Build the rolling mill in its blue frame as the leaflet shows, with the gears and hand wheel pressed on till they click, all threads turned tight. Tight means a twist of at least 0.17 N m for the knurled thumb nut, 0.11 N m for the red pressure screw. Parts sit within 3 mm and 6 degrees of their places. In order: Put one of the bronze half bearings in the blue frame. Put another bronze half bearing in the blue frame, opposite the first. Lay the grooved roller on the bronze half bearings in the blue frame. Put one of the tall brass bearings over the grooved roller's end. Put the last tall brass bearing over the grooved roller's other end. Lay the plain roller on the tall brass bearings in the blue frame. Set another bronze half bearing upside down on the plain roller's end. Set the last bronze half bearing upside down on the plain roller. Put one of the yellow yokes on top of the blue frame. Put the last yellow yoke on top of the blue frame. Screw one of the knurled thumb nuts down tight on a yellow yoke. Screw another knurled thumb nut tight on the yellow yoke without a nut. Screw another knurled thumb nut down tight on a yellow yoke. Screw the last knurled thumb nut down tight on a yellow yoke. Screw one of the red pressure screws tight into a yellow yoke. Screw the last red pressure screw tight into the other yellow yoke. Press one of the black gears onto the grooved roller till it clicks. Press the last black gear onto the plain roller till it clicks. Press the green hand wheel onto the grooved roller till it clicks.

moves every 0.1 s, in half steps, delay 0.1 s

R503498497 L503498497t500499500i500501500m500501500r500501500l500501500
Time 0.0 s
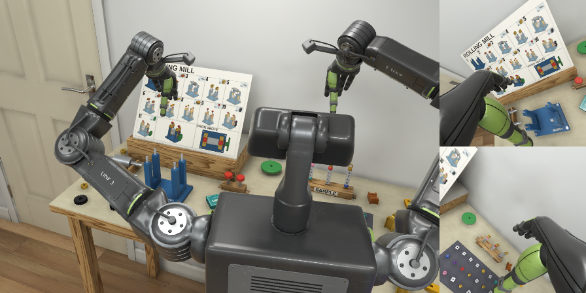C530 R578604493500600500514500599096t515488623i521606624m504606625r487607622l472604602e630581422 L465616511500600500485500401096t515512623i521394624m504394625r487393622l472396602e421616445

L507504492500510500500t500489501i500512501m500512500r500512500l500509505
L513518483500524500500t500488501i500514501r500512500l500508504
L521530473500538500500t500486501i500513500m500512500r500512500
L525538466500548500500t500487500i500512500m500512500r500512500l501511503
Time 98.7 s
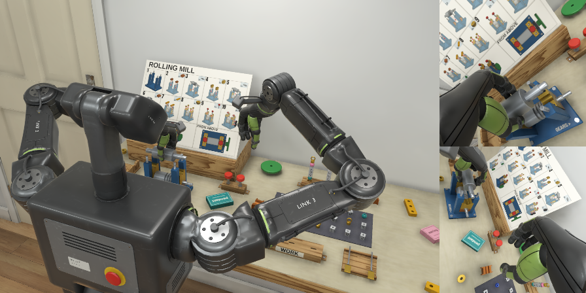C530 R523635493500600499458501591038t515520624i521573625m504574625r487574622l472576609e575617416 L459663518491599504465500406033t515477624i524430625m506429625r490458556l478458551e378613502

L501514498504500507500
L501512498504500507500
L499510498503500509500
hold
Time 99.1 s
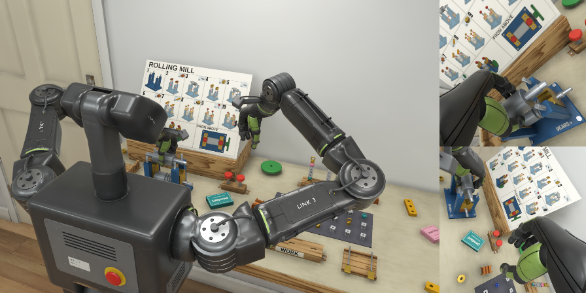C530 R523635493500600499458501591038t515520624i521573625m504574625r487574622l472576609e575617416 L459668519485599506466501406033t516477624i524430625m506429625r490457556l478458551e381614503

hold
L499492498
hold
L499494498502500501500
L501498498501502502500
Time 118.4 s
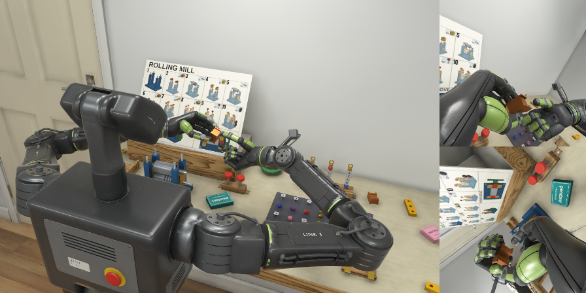C530 R506641501415467542487589544028t515517624i515577625m506544573r490540564l478539559e580645401 L497637507585531458449533421021t515470624i521434625m504434625r488439622l473437609e370650502

R530512482
R516506490
hold
hold
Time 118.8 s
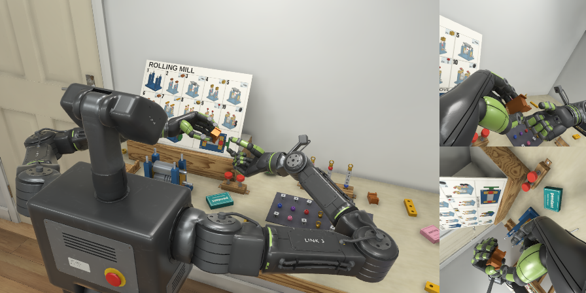C530 R512643498415467542487589544028t515517624i515577625m506544574r490540566l478539560e580646395 L497637507585531458449533421021t515470624i521434625m504434625r488439622l473437609e370650502

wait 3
R497498497
hold
hold
L492500498505504504500
L485500502508508507500
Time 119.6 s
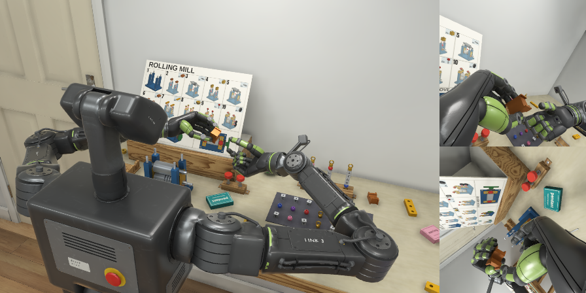C530 R512643498415467542487589544028t515517624i515577625m506544574r490540566l478539560e580646395 L497638506585532458449533421021t515470624i521434625m504434625r488439622l473437609e370650502

L480500502510510507500e477418499
Re502496501 L480498504511510505500e482424497
L479498515513506506500
L475498515518510510500
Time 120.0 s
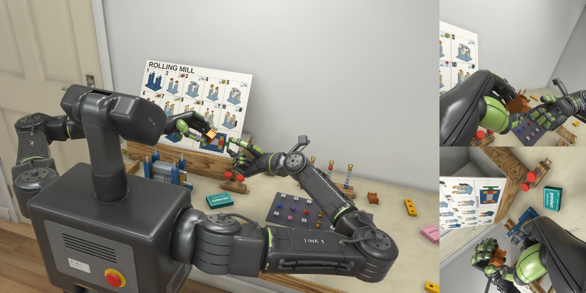C530 R512643498415467542487589544028t515517624i515577625m506544574r490540566l478539560e580646395 L493638507580540455441537428021t515470624i521434625m504434625r488439622l473437609e366636501

L470508510519516514500
L466502509521520513500
L457504512528526517500
L445506515537532524500
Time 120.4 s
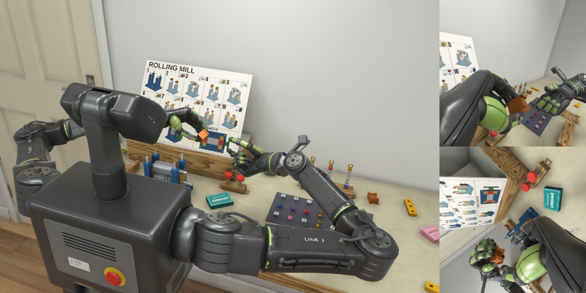C530 R512643499415467542487589544028t515517624i515577625m506544574r490540566l478539560e580646395 L487640510570554453430540441021t515470624i521434625m504434625r488439622l473437609e364643500

L440508520541536525500
L438508519543538525500
L439510517542538527500
L439510517542536527500
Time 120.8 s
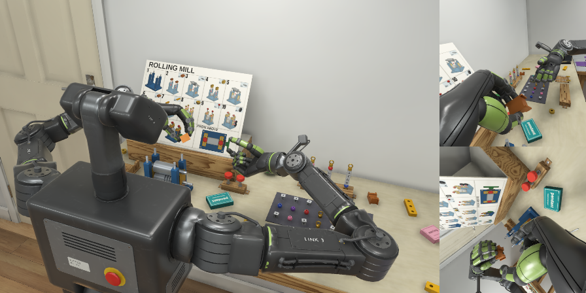C530 R511643499415467542487589544028t515517624i515577625m506544574r490540566l478539560e580646395 L473643515546578457411538474021t515470624i521434625m504434625r488439622l473437609e365644501

L439510517542536527500e510464507
L439510517542536527500
L439510515542536527500
L440514513542536527500
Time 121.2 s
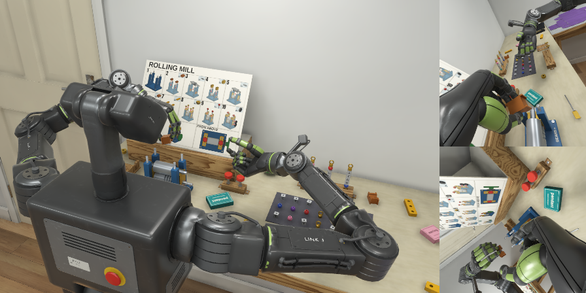C530 R512643498415467542487589544028t515517624i515577625m506544574r490540566l478539560e580645395 L459647519519595476403522509021t515470624i521434625m504434625r488439622l473437609e366638502

L446514513537532524500
L455516512530526519500
L469524505519516512500
L485532502509508505500t501481494
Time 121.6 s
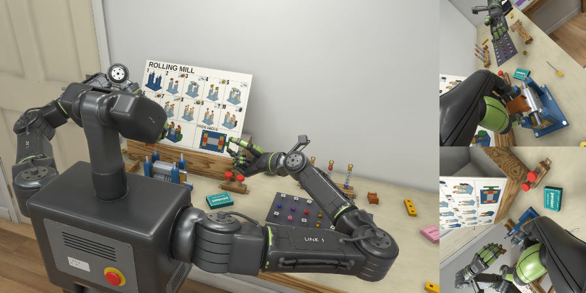C530 R512643498415467542487589544028t515517624i515577625m506544574r490540566l478539560e580645395 L448651523501600499406501533021t515470624i521434625m504434625r488439622l473437609e366634502

L494534498503502503500
L499528498
L499514498500500500500
hold
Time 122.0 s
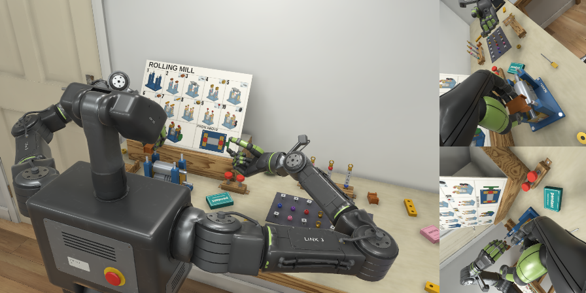C530 R512643499415467542487589544028t515517624i515577625m506544574r490540566l478539560e580645395 L447658523499600501406498534021t515470624i521434625m504434625r488439622l473437609e365637501

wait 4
L501496498
hold
hold
hold
L498498499499502498500
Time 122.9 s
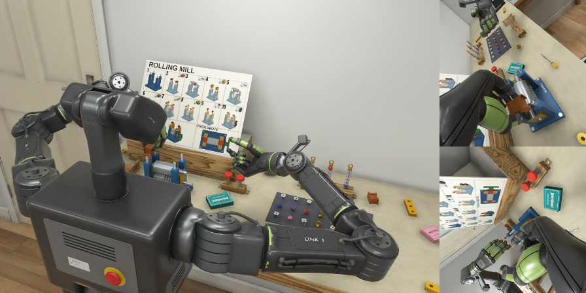C530 R512643498415467542487589544028t515517624i515577625m506544574r490540566l478539560e580645395 L447658523499600501406499535021t515470624i521434625m504434625r488439622l473437609e365637501

L499502502495504494500
L499504504495504494500
hold
L499502498
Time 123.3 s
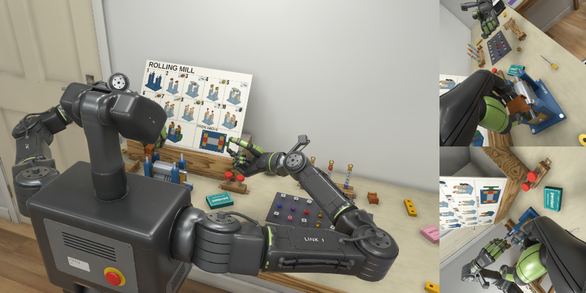C530 R511643499415467542487589544028t515517624i515577625m506544574r490540566l478539560e580645395 L447659524502600498407502537021t515470624i521434625m504434625r488439622l473437609e365638501

L499504498
L499506498
L499508498
L499508498
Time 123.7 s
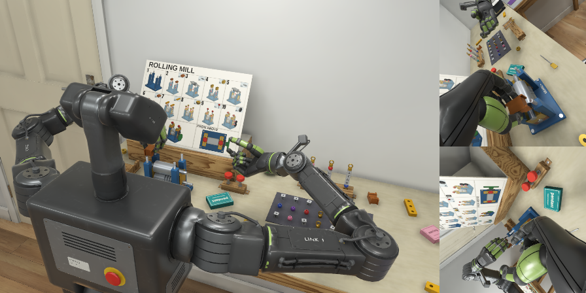C530 R511643498415467542487589544028t515517624i515577625m506544574r490540566l478539560e580645395 L447660524502600498407502537021t515470624i521434625m504434625r488439622l473437609e365639501

L498508499e498498499
L498508499e498496499
L499506498
L499506498
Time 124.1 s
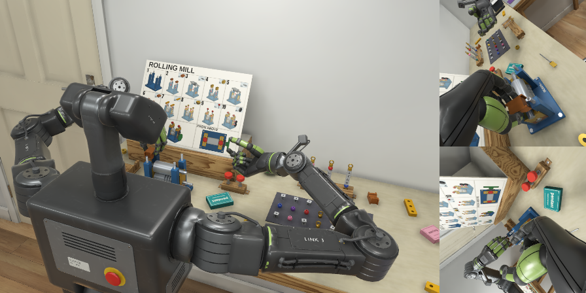C530 R511643498415467542487589544028t515517624i515577625m506544574r490540566l478539560e580646395 L447663524502600498407502537021t515470624i521434625m504434625r488439622l473437609e364639500

L499508498
L501508498
L501508498499500502500
L499508498501500502500
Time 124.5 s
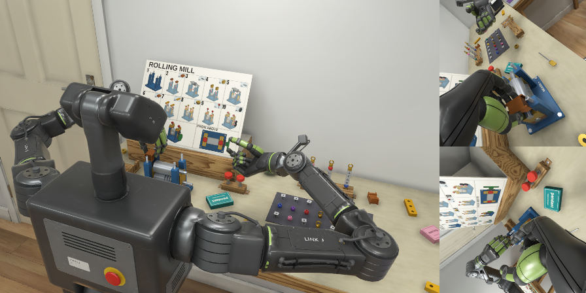C530 R511643498415467542487589544028t515517624i515577625m506544574r490540566l478539560e580645395 L447665524502600498407502537021t515470624i521434625m504434625r488439622l473437609e363640500

L499508498501500502500
L498508499501500502500
L498508499
L499508498
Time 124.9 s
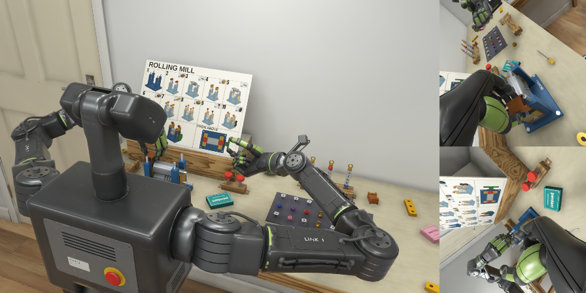C530 R511643498415467542487589544028t515517624i515577625m506544574r490540566l478539560e580645395 L447667524500600499407500537021t515470624i521434625m504434625r488439622l473437609e364641500

L499508498
L498504499
L498500499i499513496m501509497r500503499
hold
hold
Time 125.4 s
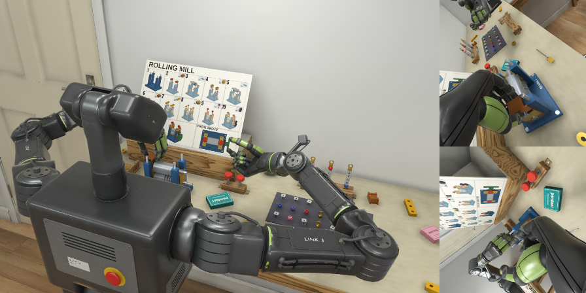C530 R512643498415467542487589544028t515517624i515577625m506544574r490540566l478539560e580645395 L447669524500600499407500537021t515470624i521434625m504434625r488439622l473437609e364641500

Lt500489497i500507498m500505498r500501500
L498498499t500499500i500501500m499500500r500499500
Lt500502500i500498500m500498500r500497500l500498500
Lt500503500i500495500m500496500r500495500l500495500
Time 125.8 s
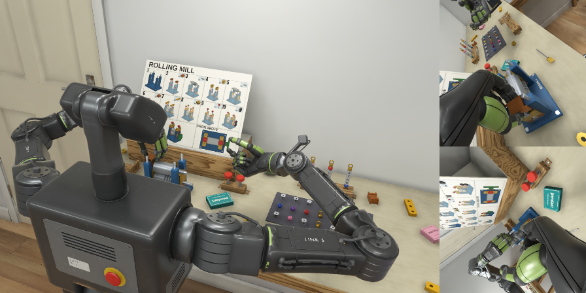C530 R512643498415467542487589544028t515517624i515577625m506544574r490540566l478539560e580645395 L447669524500600499407500537023t515472624i521434625m504434626r488439622l473437609e364641500

Lt500506500i500493500m500494500r500489500l500489500
Lt500506500i500493500r500490500l500490500
Lt500504500i500494500m500498500
L499496498i500496500
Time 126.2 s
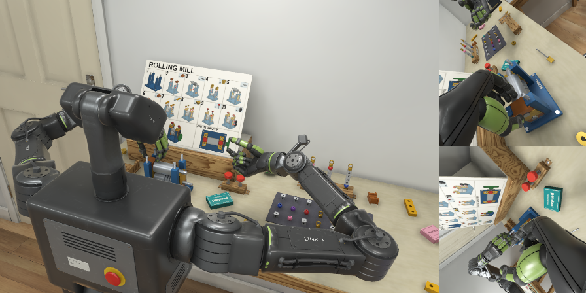C530 R511643499415467542487589544028t515517624i515577625m506544574r490540566l478539560e580645395 L447669524500600499407500537034t515477624i521428625m504428626r488429622l472427610e364641500

L499486498
L499472498i500502500
L501460498i500504500
L501454498
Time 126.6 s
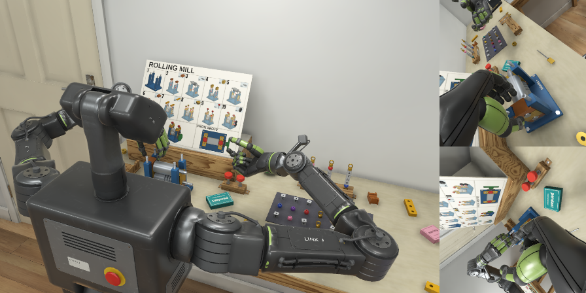C530 R511643499415467542487589544028t515517624i515577625m506544574r490540566l478539560e580645395 L447666524500600499407500537038t515479624i521424625m504428626r488427622l472425609e364640500

L501454498
L500458500
L498474499
L499488498
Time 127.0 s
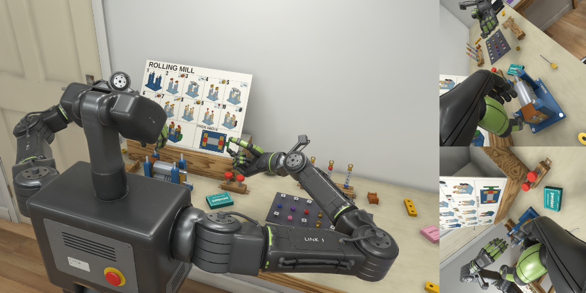C530 R512643498415467542487589544028t515517624i515577625m506544574r490540566l478539560e580645395 L447657524500600499407500537036t515479624i521428625m504428626r488427622l472425609e366637501

hold
hold
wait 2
L499500498
L499502498
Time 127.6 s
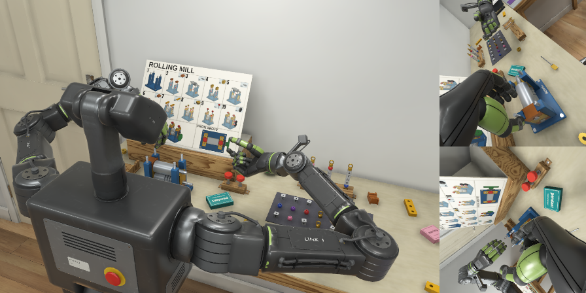C530 R512643498415467542487589544028t515517624i515577625m506544574r490540566l478539560e580645395 L447656524500600499407500537036t515479624i521428625m504428626r488427622l472425609e366636502

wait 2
L498498499
hold
B502496500
B506486500
